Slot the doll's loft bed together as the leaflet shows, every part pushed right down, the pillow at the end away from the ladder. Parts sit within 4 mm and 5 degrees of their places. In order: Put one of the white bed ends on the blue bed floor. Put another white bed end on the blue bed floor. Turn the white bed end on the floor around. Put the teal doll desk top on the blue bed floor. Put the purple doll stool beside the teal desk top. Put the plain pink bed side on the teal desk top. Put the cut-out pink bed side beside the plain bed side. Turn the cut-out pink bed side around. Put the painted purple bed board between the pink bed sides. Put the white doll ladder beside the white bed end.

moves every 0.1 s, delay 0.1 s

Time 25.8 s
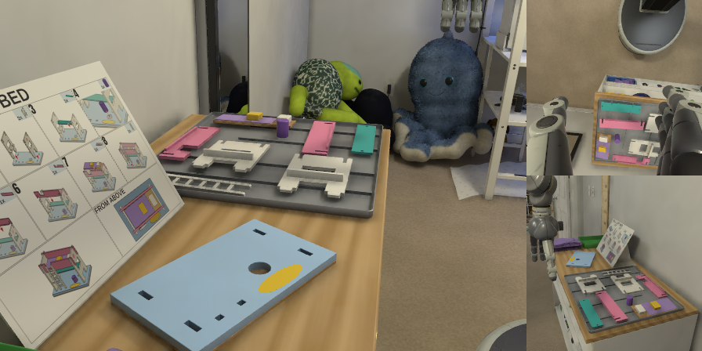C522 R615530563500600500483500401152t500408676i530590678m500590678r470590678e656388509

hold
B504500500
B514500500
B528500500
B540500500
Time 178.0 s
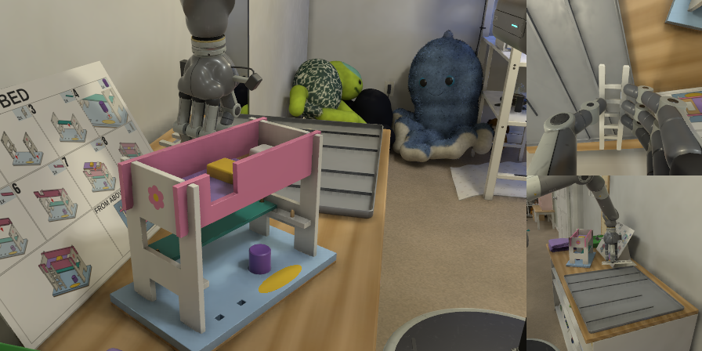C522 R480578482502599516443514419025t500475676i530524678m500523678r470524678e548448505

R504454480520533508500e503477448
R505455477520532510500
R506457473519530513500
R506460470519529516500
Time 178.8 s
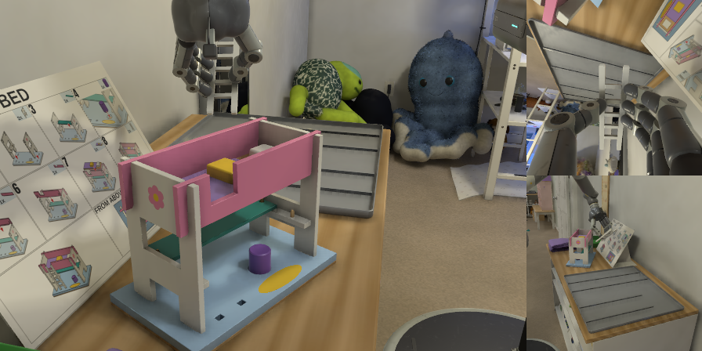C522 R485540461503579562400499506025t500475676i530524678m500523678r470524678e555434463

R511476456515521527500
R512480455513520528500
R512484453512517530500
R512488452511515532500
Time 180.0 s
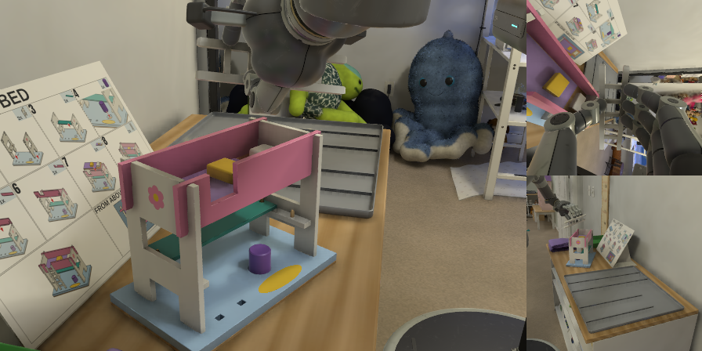C522 R502527400469536588511409540025t500475676i530524678m500523678r470524678e577456408

R512525459495497537500
R511529462493494537500
R510534465491492536500
R509539470488491535500e514541490
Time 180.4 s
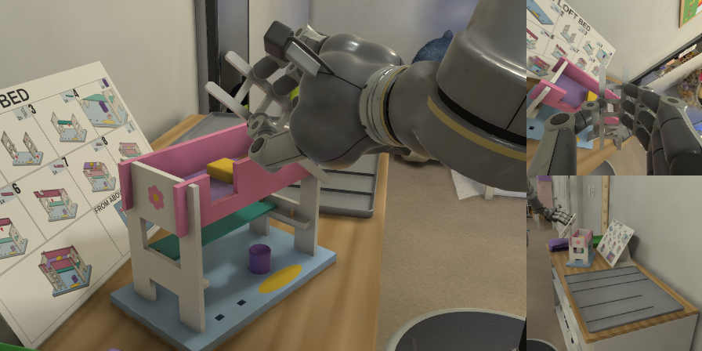C522 R507537382450520584556433549025t500475676i530524678m500523678r470524678e587474397

R507542477486489533500
R504540485487489529500
R501529493491492519500e502524501
R498520499494494511500e490514506
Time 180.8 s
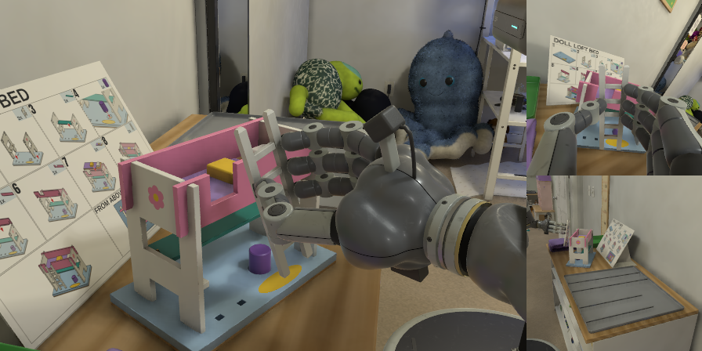C522 R510554371432507573570478568025t500475676i530524678m500523678r470524678e593492393

R496516502495495509500e483511511
R495516504496496508500e479517514
R489515508496497507500e476516518
R484515514497497505500e475513519
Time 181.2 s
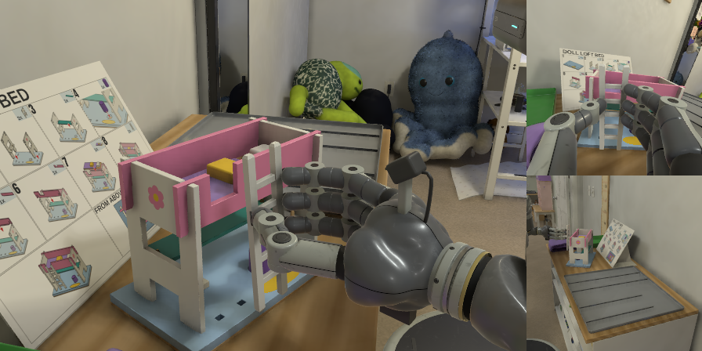C522 R509562371426502567567494574025t500475676i530524678m500523678r470524678e587499397

R483512516e479510517
R484508514e485507513
R488505510e490506508
R493503506e495503504
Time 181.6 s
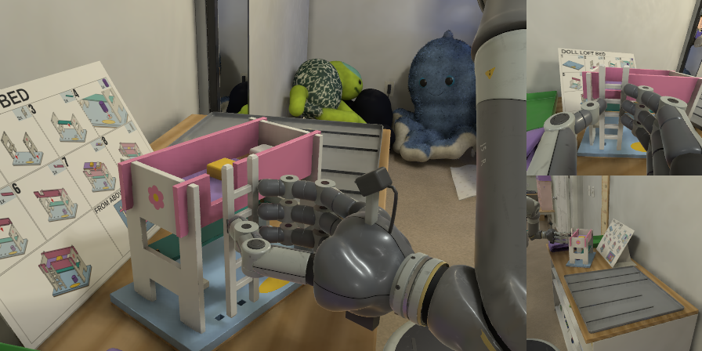C522 R502567376425500566566500575025t500475676i530524678m500523678r470524678e578504404

R497501503
hold
hold
hold
hold
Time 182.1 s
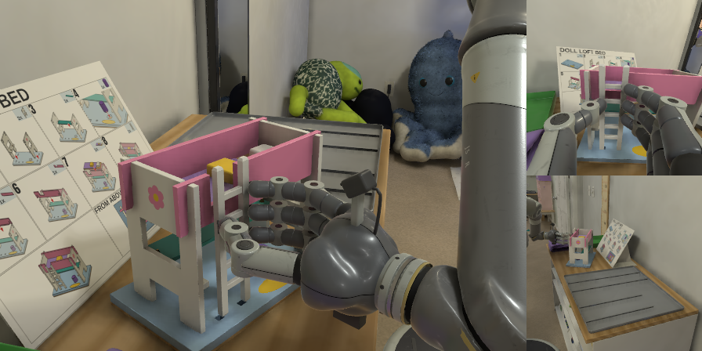C522 R500568378424500565565499576025t500475676i530524678m500523678r470524678e576505405

R500499501
hold
hold
R501500500500501500500
hold
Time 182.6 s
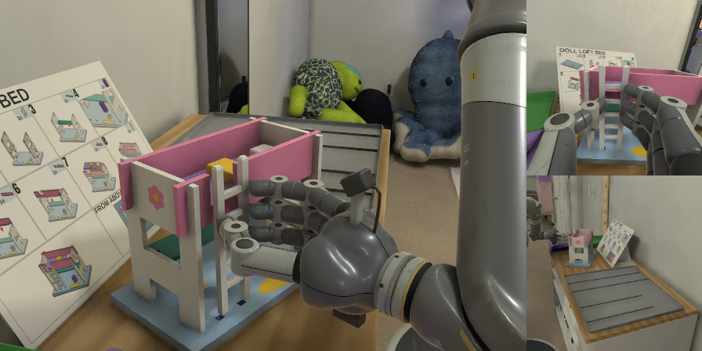C522 R500568378424500565565499576025t500475676i530524678m500523678r470524678e576504405

hold
R499500502
R498501502
R498502502
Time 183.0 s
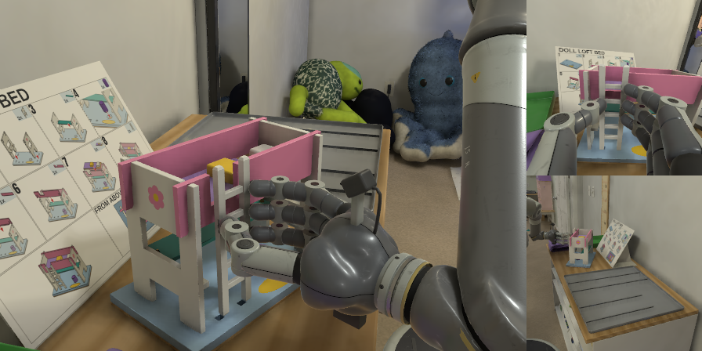C522 R500568378425500566566499575025t500475676i530524678m500523678r470524678e576505405

hold
hold
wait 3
R500499499
hold
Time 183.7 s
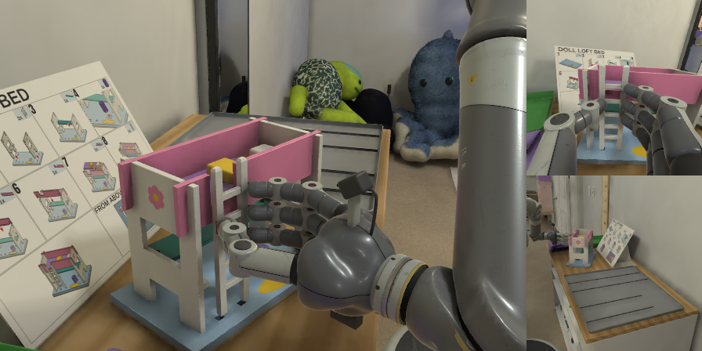C522 R499568379425500566566499575025t500475676i530524678m500523678r470524678e576506405

hold
hold
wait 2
Re499500500
Re498499500
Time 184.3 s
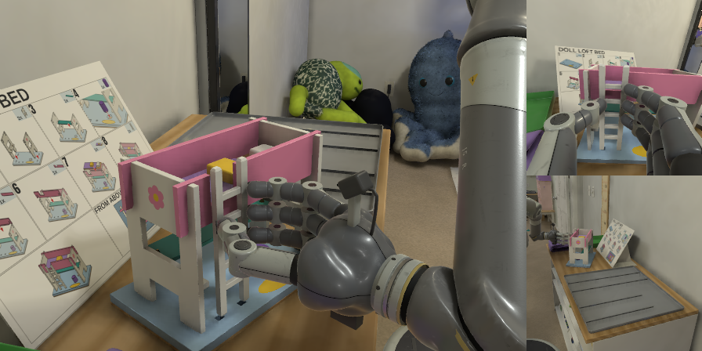C522 R499568378425500566566499575025t500475676i530524678m500523678r470524678e576506405

Re497499500
Re496498500
Re496498500
Re497499500
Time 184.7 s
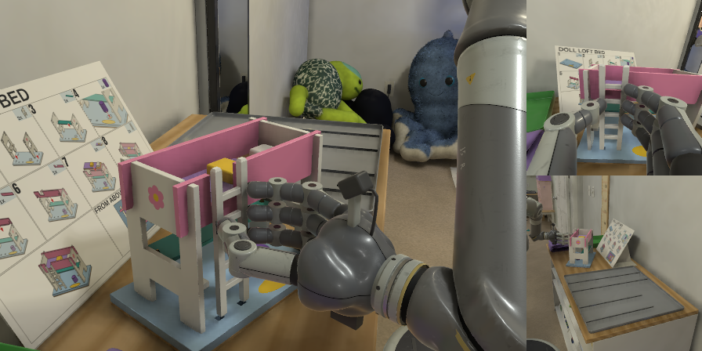C522 R499568378425500566566499575025t500475676i530524678m500523678r470524678e575505405

R500498500e497499500
Re497500500
Re497501500
Re497501501
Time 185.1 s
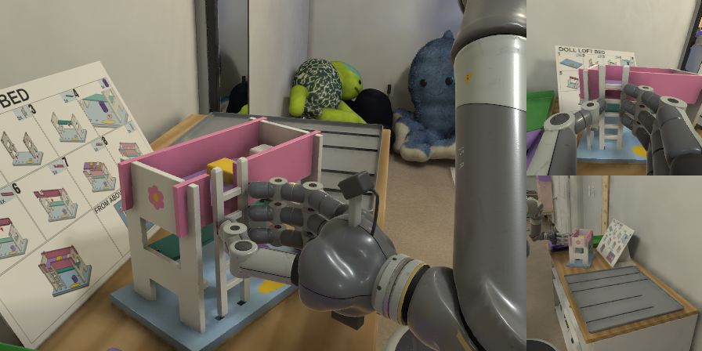C522 R500568378425500566566499575025t500475676i530524678m500523678r470524678e574505405

Re498501500
Re498502500
Re499502501
Re499502501
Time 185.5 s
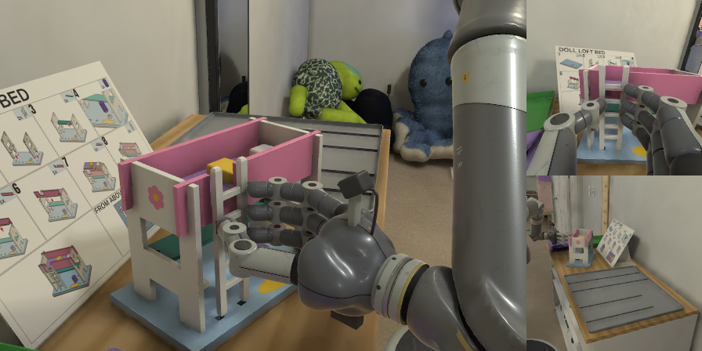C522 R500568378425500566566499575025t500475676i530524678m500523678r470524678e572505406

Re500502501
Re500503501
Re500504502
Re500504502
